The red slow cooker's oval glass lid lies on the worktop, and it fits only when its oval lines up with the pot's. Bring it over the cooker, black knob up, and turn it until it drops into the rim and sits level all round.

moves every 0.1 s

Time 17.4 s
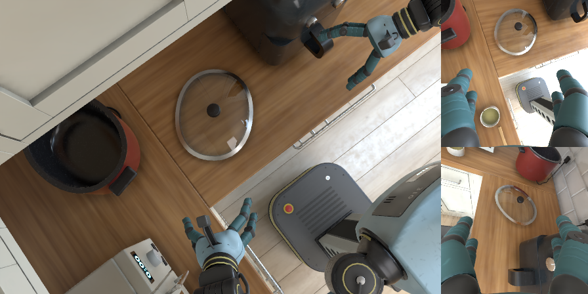C581 R568698331426563475443463573112t519434631i519566631m481566631r481434631e662718343 L499687240499585552594484529112t519566631i519434631m481434631r481566631e532676152

R502500500 L502499500t500499500i500501500m500501500r500499500
L501503504501501500500t500496501i500507502m500507502r500493502
L500510511502502501500t500484504i500525505m500525505r500475505
R501499499 L499519521504504502500t500495500i500504500m500504500r500496500
L498526531506505503500i500499498m500499498r500501498
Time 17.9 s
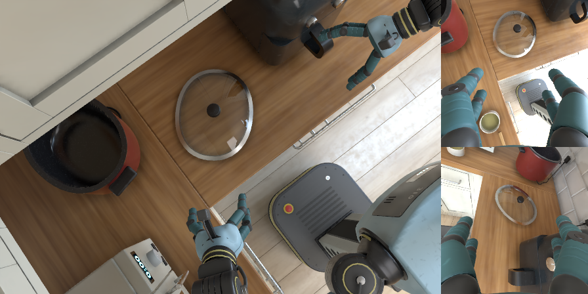C581 R568698331426563475443463573112t519434631i519566631m481566631r481434631e662719343 L499690244499584554595484526094t519557633i519446634m481446634r481554634e531677152

L497532539507507504500t500502498i500495497m500495497r500506497
L496537546508508504500t500498499r500501498
L496540550509509505500i500502499m500502499r500498499
L495541553510509505500t500495499i500504499m500504499r500496499
L495541554511509505500r500496500
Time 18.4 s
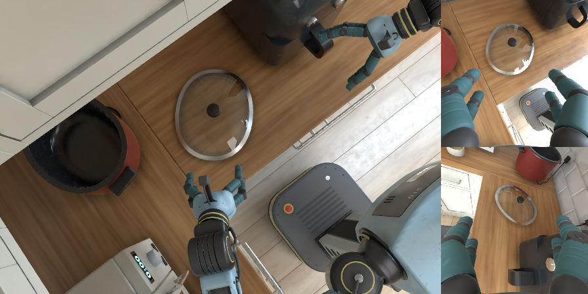C581 R568698331426563475443463573112t519434631i519566631m481566631r481434631e661718344 L496706264502577563598487514092t519554631i519445631m481445631r481555631e523678158

L495541554511509505500t500495500i500505500m500505500r500494500
L495542554510509505500t500494500i500505500m500505500r500495500
L495543553510509505500t500494500i500507500m500507500r500494500
L496544553510509505500t500495500i500505500m500505500r500495500
L496545552511509506500t500495500i500506500m500506500r500494500
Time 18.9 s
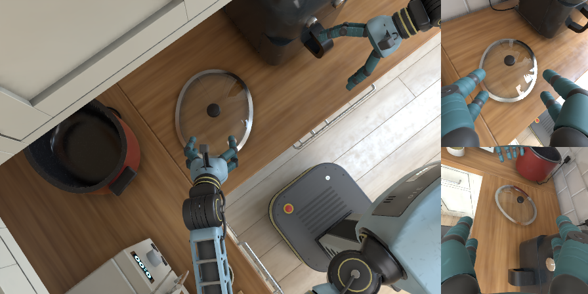C581 R568698331426563475443463573112t519434631i519566631m481566631r481434631e661718344 L494723286507568573600491499077t519546631i519453631m481453631r481548631e510682170

L497546550511509506500t500494500i500505500m500505500r500495500
L497547548510509506500t500495500i500506500m500506500r500494500
L498546544509508505500t500495500i500505500m500505500r500490500
L498544539508507504500t500495500i500505500m500505500r500495500
L499538531506505503500t500495500i500505500m500505500r500495500
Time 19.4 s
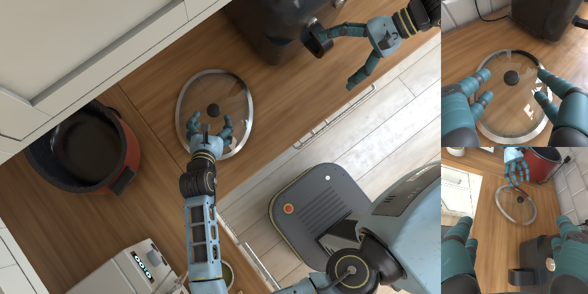C581 R568698331426563475443463573112t519434631i519566631m481566631r481434631e662718344 L493741304512559580599498486062t519538631i519460631m481460631r481539631e502692185

L500531524504503502500i500505500m500505500r500496500
L501521515t500496500i500506500m500506500r500494500
L501511508t500487498i500520497m500520497r500480497
Lt500495499i500508499m500508499r500492499
Lt500503500i500497500m500497500r500504500
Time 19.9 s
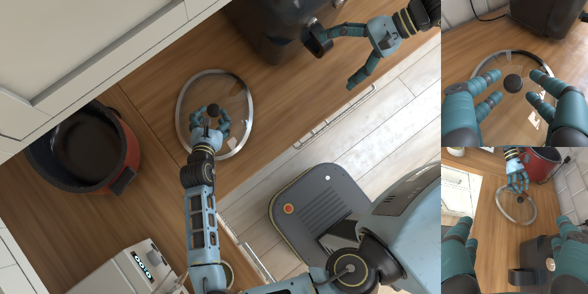C581 R568698331426563475443463573112t519434631i519566631m481566631r481434631e662718344 L493748309513557581599499484038t519528630i519474630m481474630r481525630e500698192

hold
Lt500505501i500493501m500493501
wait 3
L502498499
hold
hold
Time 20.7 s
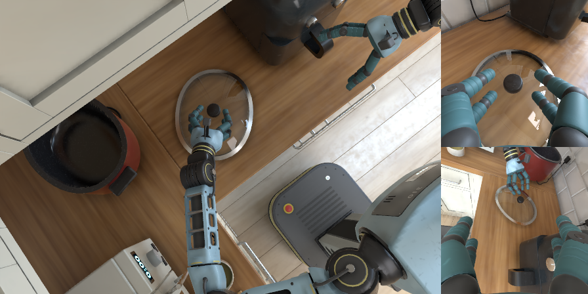C581 R568698331426563475443463573112t519434631i519566631m481566631r481434631e662718344 L493747309513557581599500484053t519535631i519465631m481465631r481535631e500698191

hold
L502504504
L502508509
L503514514e496506518
L503516516e496506520
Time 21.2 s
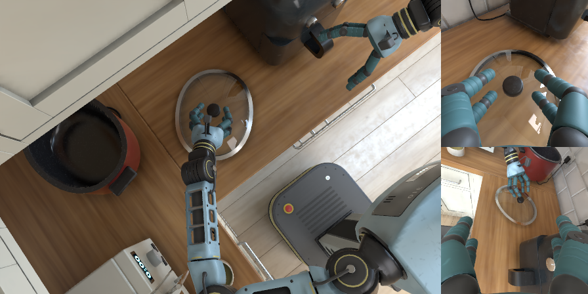C581 R568698331426563475443463573112t519434631i519566631m481566631r481434631e662718343 L493750312513557581599499484053t519535631i519465631m481465631r481535631e500699194

L503516516e497508519
L503515515t500499500i500501500m500501500r500499500
L503512512t500493499i500510499m500510499r500490499
L502509509t500499500i500501500m500501500r500499500
L502506506t500491499i500514498m500514498r500486498
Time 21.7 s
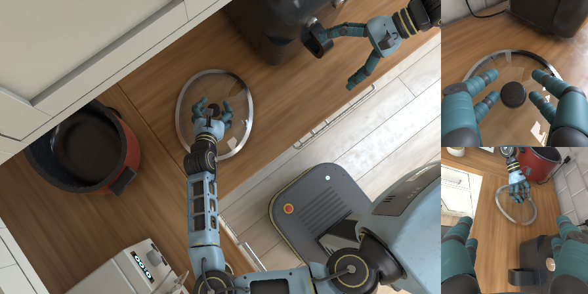C581 R568698331426563475443463573112t519434631i519566631m481566631r481434631e661718344 L494756318513557581599500484045t519531631i519470631m481469631r481530631e499702200

Lt500501500i500497500m500498500r500502500
Lm500497500
Lt500496501i500503501m500499501r500501501
Lt500496501i500504501m500500501r500501501
Lt500495500m500500501
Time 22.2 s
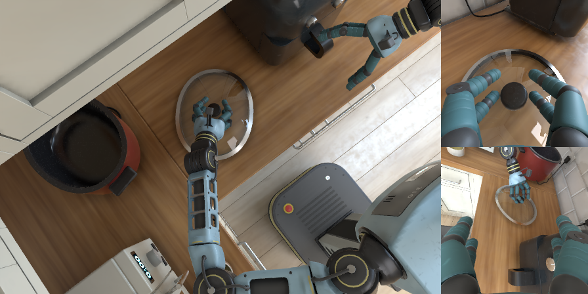C581 R568698331426563475443463573112t519434631i519566631m481566631r481434631e661718344 L494757318513557581599500484036t519527631i519474631m481469631r481530631e499702201

Lt500497499i500504499m500505499r500495499
Lt500487496i500519494m500521494r500479494
Lt500498500i500502500m500506500r500495500
Lt500496499i500507498m500511498r500491498
Lt500490497i500517493m500526491r500475492
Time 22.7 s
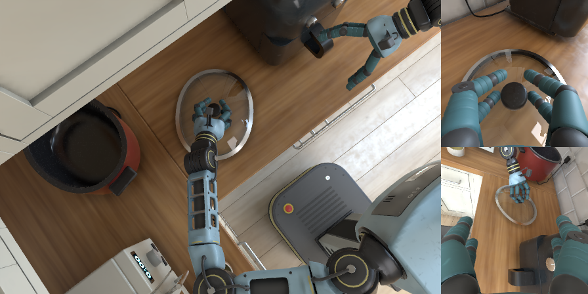C581 R568698331426563475443463573112t519434631i519566631m481566631r481434631e661718344 L494756318513557581599500484022t519520630i519482630m481472631r481528631e499702201

Lt500483493i500527487m500535486r500466486
Lt500506502i500490503m500505500r500496500
Lm500505500
Lm500507500r500495501
Lm500509499r500493500
